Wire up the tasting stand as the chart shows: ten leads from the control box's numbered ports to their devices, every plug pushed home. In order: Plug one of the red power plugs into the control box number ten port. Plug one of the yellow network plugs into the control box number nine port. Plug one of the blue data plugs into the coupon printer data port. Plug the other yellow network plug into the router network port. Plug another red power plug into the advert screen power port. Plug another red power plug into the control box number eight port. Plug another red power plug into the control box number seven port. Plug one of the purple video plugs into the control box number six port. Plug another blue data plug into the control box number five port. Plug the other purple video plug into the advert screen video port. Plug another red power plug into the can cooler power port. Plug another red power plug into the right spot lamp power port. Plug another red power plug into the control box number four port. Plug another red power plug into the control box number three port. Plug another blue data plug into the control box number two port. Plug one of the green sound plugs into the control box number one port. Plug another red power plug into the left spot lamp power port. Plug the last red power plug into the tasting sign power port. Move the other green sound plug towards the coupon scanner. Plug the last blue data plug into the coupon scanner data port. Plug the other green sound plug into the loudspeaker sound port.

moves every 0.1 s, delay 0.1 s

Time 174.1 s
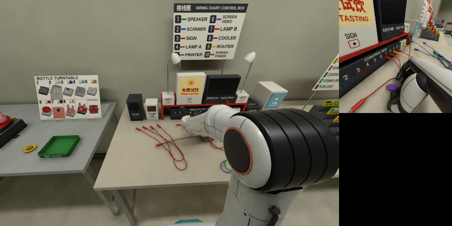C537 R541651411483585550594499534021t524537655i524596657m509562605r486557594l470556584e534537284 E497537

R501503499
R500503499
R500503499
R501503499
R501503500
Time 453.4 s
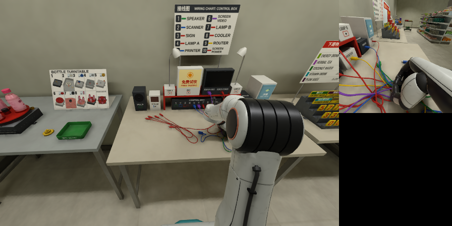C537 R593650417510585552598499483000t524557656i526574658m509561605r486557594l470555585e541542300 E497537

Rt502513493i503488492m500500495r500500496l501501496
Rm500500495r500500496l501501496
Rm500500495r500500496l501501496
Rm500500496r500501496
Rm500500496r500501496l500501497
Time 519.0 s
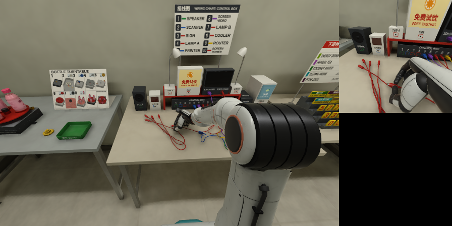C537 R507648415450586508516500599000t524552655i526578657m509563592r486560582l469559574e537539291 E497537

R510499508500505500500
R510499507501505500500
R509500506501505500500
R508503506500504500500
R507506505500504500500
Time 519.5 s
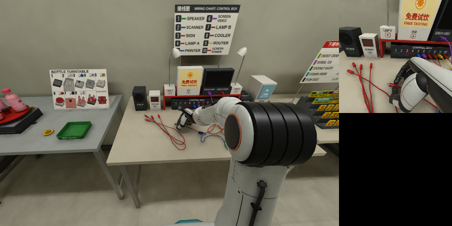C537 R512649420451586513525499597000t524552655i526578657m509563592r486560582l469559574e537539293 E497537

R506507504500503499500
R505506504500503499500
R505506504501503500500
R505506503501503500500
R504504502
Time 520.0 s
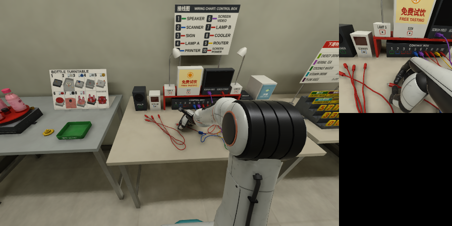C537 R516653423452586516531499595000t524552655i526578657m509563592r486560582l469559574e538540296 E497537

R502500500500501500500
hold
R500498499
hold
hold
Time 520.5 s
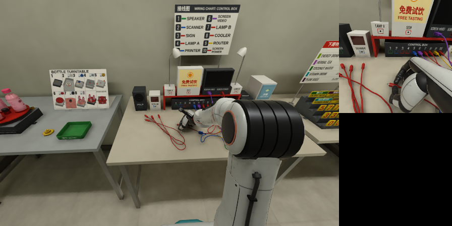C537 R517653423452586517532499595000t524552655i526578657m509563592r486560582l469559574e538541297 E497537

Rt500503499i500497499
Rt500501500i500499500
Rt500499500i500501500
Rt500498500
Rt500498500i500502500
Rt500497500i500503500
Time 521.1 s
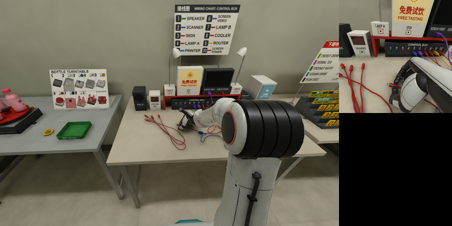C537 R517653423452586517532499595000t524550655i526579657m509563592r486560582l469559574e538541297 E497537

Rt500495500i499507500m500499502r500499502l500499502
Ri499507500m500499507r500500505l500500504
Rt500498500m500500509r500499505l500500505
Rm500500508r500500505l501498507
Ri500501499m500499505r499500504l501497505
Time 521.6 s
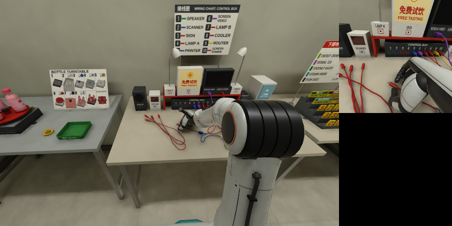C537 R517653423452586517532499595008t524545655i525587657m509562598r486559586l469558578e538541297 E497537

Rm499500503r500500503l501498504
Rm499500503r500500503
hold
Rr500499502
hold
Rr500499502
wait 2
R500499499500503500500
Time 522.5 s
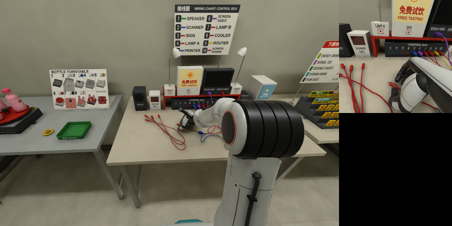C537 R517653423452586517532499595009t524545655i525589657m508562605r486557594l470555584e538541297 E497537

R500500498500508500500
R500500498500511500500
R500500498500512500500
R499499498501509500500
R500501498
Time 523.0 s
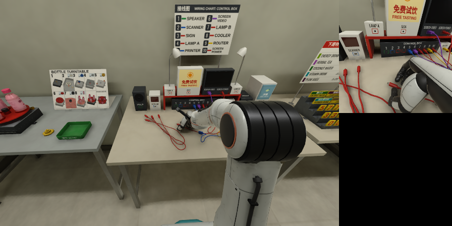C537 R517654424455586524546499589009t524545655i525589657m508562605r486557594l470555584e536540295 E497537

R500503499500501500500
R501504500
hold
R500499499
hold
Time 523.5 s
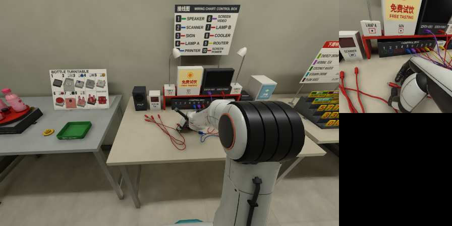C537 R517654424456586526549499587008t525545654i525589656m508562605r486557594l470555584e535540295 E497537

Ri499499500
hold
Ri500499500
Rt499499500
Rt499502500i500497500
Rt499504500i500495500
Rt500504500
Rt500503500i501495500
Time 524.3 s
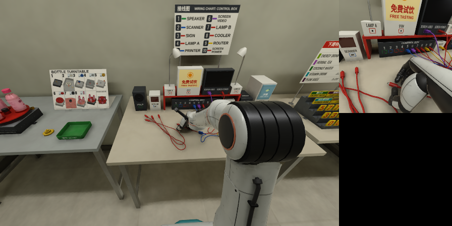C537 R516654424456586526549499587004t524548654i525586657m508561605r486557594l470555584e535540295 E497537

Rt500503500i501495500
Ri501495500
Rt500503500i500495500
Rt500499500i500499499
Rt500502498i500497497m500500498r500500498l500500498
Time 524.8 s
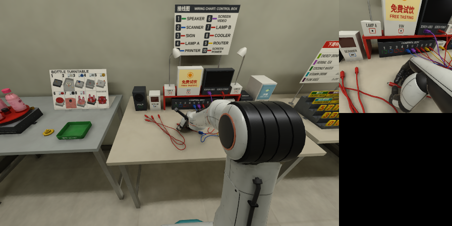C537 R517654424456586526549499587000t525551655i526580657m508562605r486557594l470555584e535540295 E497537

Rt501505497i501494496m501500495r500500496l501501496
Rt500504498i500496498r500500496
Rt500502500i500498500m500500495r500500496l501501496
Rm500500496r500500496l501501497
R501499499m500500496r500500496l500501497
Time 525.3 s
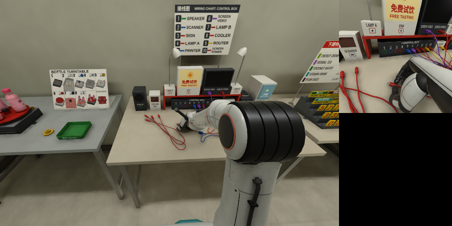C537 R516654424456586526549499587000t525551654i526580656m509562599r486557588l470557579e535540295 E497537

Rt500503499i500497499m500500496r500501496l500501497
hold
Rt500504499m500501497r499501497l500501498
hold
hold
hold
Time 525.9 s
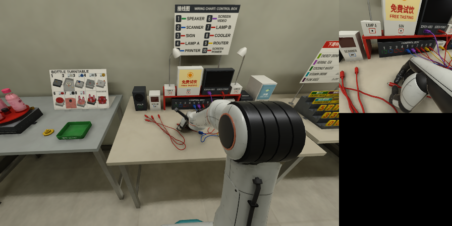C537 R517654424456586526549499587000t525551654i526580657m509562593r486558583l469558575e535540295 E497537

R503489500502501499500
R508479500504502499500
R513470500505504499500i501496498r500502499
R517467499506505499500
R519464499506507498500
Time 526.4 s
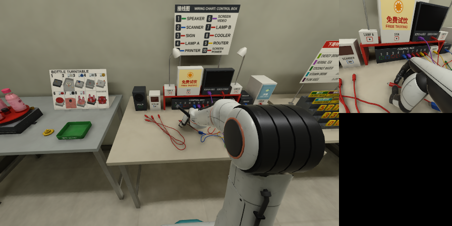C537 R521644424458585533553493585000t524552654i526580657m509563593r486559582l469559575e536538289 E497537

R523464499506508497500t501504498m500501498r500501499l500500499
R526464498505509497500t501505498i501495498r500501498
R530465498505510498500t501506497i501494497m500501497l500501498
R532469498504510498500
R534471499504510497500t501507497i501493497r500500499
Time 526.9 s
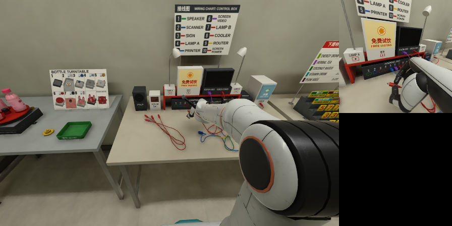C537 R535625424468582548566482573000t524552654i526579657m509564590r486561580l469559573e536535276 E497537

R536473499503511498500
R539476498502512498500
R540481498501512499500t501508497r499501499
R543483499500512499500
R544486500499512499500
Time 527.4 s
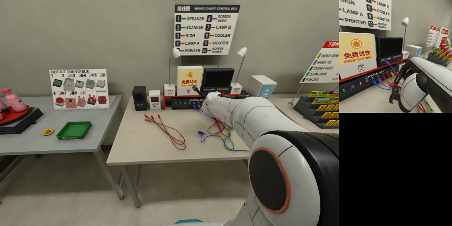C537 R557613424482580557579478557000t524552654i526579657m509564589r486561580l469560573e537535271 E497537

R544488500499513499500
R544490500499513500500
R545493501498513500500
R545496502497512500500
R545498504497512501500
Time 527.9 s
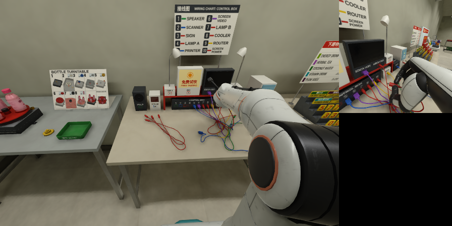C537 R582608424494582557590480538000t524552654i526579657m509564589r485561579l468560572e538535274 E497537

R545500505497512501500
R546502506497512502500
R545503508497512502500
R544505510497511502500
R543507515498510502500
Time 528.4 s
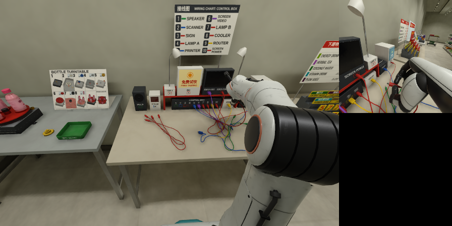C537 R607609428502586552597486520000t524552654i526579657m509564589r485561579l468560572e543538287 E497537

R541508519498509503500
R531509527499507503500
R522509535500505503500
R513508540500503503500
R509507541501501503500
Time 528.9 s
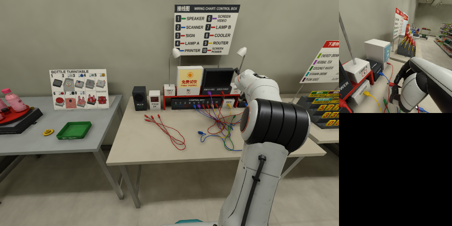C537 R623613440502587548599493508000t524552654i526579657m509564589r485561579l468560572e553547307 E497537

R504505539502500502500
R501504536503500502500
R499502532504500501500
R498501527504499501500
R497500516
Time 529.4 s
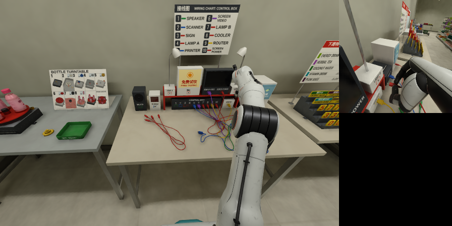C537 R626616460498587550600499507000t524552654i526579657m509564589r485561579l468560572e559563325 E497537

R498498505
Rt501506497
Rt501504498i500496498
Rt501503498i500497498m500500501r500500501
Rm500499502r500499502l501499501
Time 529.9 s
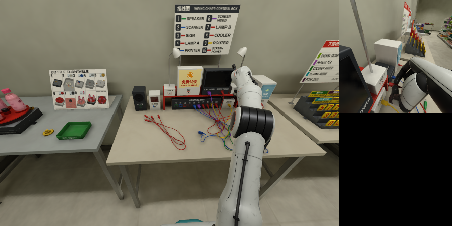C537 R625616464497586552600499507000t524552654i526579657m509564589r485561579l468560572e559566327 E497537

Rt501503499l501499502
Rm500499502
R499498500
hold
hold
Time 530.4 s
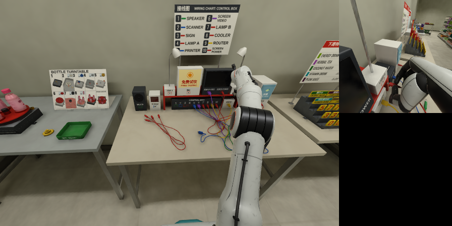C537 R625616465497585552600499508000t525552654i526579657m509563592r485560582l469559574e559566327 E497537

R500499499
R500499500500501500500t501506498i501494497
R500500502499502500500m500501499r500500499l501500499
R499500505498502499500m500501498r500501498
R499501506498502499500i501493497m500501498l500501498
R499500505
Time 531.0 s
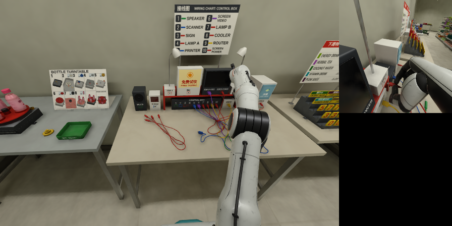C537 R625616466499586550600499505000t525552654i526579657m509564591r486561581l469559573e559569330 E497537

R500499504t501507497i502492496m500500499
R499498504t500506497i501494496r500500499
R499499504i501494497
R499499503
R499499503
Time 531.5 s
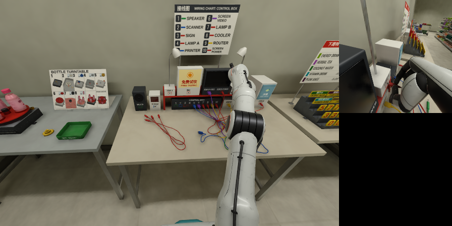C537 R625617469499587550600498504000t525552654i526579657m509564589r486561579l468560572e560574334 E497537

R499498503
Rt502507497i502493496
Rt503509496i502491495
Rt503510496i502490495
Rt503512495i501489494
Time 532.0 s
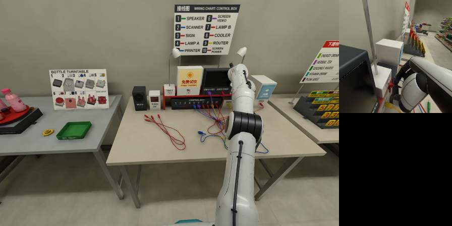C537 R625617470499587550600498504000t523552654i527579657m509564589r486561579l468560572e560576335 E497537

R499499501500501500500t504518491i503483490r500500501l501500501
R499498503501503500500t505523488i505479487
R499497505501503500500l501500500
R498495507501503500500t505524487i504478486r499501499
R498496509501503500500
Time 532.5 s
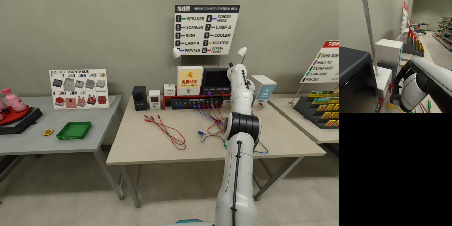C537 R625616471501586550600499501000t522553654i526579657m509564589r486561580l469560573e560578337 E497537

R498497510t507523488
R498499508
hold
hold
hold
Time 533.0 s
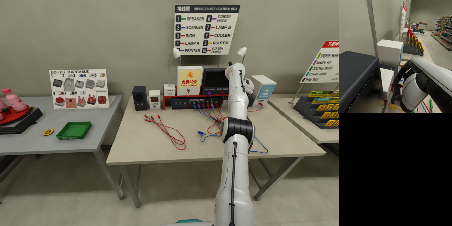C537 R625616474502586551600499498000t518553654i527579657m509564589r485561580l469560572e561587341 E497537

hold
hold
R499499502
R499499503
R499500503e502526510
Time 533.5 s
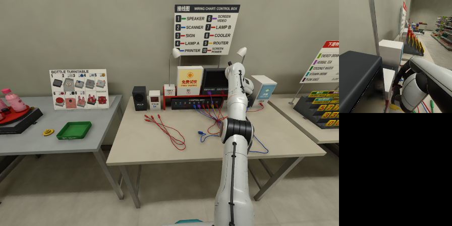C537 R625616474502586551600499498000t519553654i527578657m509564589r485561580l469560572e561589342 E497537

R498500504e501531509
R498501503
hold
hold
R500500501e498480494
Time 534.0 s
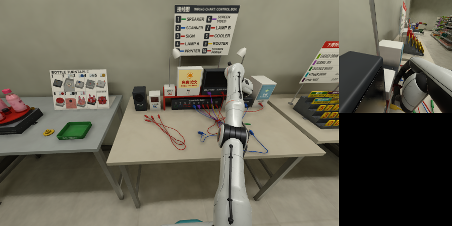C537 R625616475502586551600499498000t518553654i527578657m509564589r485561580l469560572e562600346 E497537

R500500499e496461487
R499500498e496470489
hold
hold
hold
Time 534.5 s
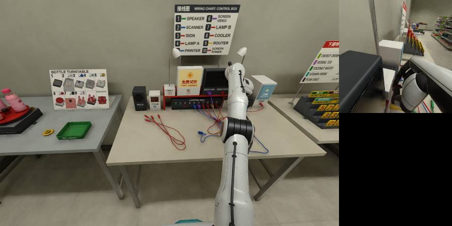C537 R625616474502586551600499498000t519553654i527578657m509564589r485561580l469560572e561587341 E497537

Rt504512495i501488493
R500499499t499500500i500499500l500500501
R500499498t500499500i500501500l500500501
Rt500498500i500502500l501500500
Rt501498500i501503500l501500500
Rt500497500i500503500
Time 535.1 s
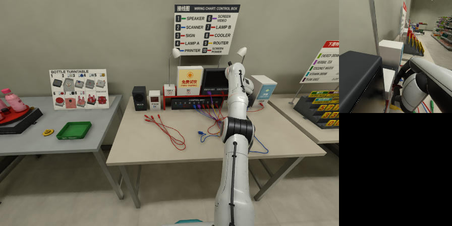C537 R625616474502586551600499498000t518551654i526579657m509564589r485561580l468560573e561587341 E497537

Rt503492500i499509499m500499506r501497504l501498503
Rt504493500m500498510r500498504l500499505
Rt505497501i499505500m500498511r500497509l500499506
Ri499501500m499500508r500499506l500499503
Rm499500506l502497505
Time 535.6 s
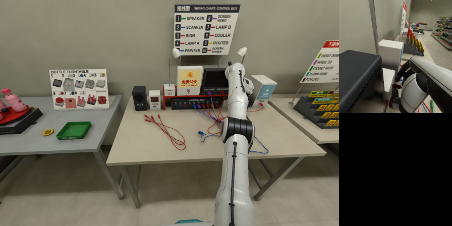C537 R625616474502586551600499498011t522543654i525589656m509561599r485559585l468558577e561587341 E497537

Rr500500503l502498505
Rr500500503l501498504
Rr500500503l500500503
R499499498m500501501r500500502
Rr500499502
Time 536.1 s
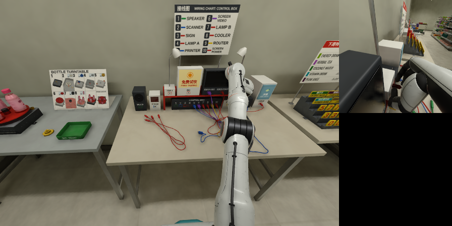C537 R625616474502586551600499498010t524544655i525589657m509561604r486558592l470555584e561587341 E497537

hold
hold
R500492494501500500500t500502499i500498499
R500486488t501504498i501496498m500500498r500500498l501500498
R501483482501498500500t500502499i500498499m500501500r500501500l501500500
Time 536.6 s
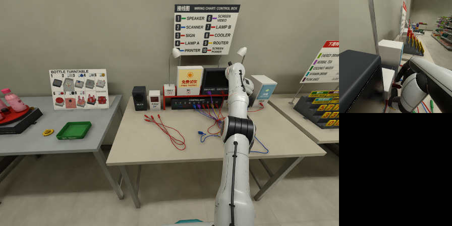C537 R625615473502586551600499498010t524545655i525589656m509562605r486557594l469555585e560584339 E497537

R501488479501496500500t500503499i500497499m500500498r500501498l501500498
R502489476501496501500t500498501i499501501m500500502r500500501l500500501
R501488475501496501500
R499488471
R496488467499501500500
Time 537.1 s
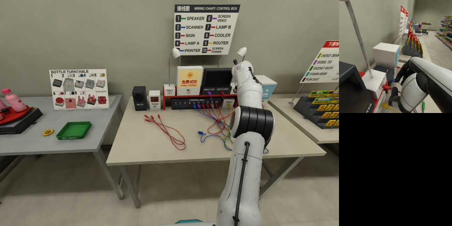C537 R625609462498585553600499505007t524546654i525588656m509561605r486557593l470555584e559564325 E497537

R494488465499502500500
R494488466499502500500
R495488465498502500500
R493489466498502500500
R487494468499502500500
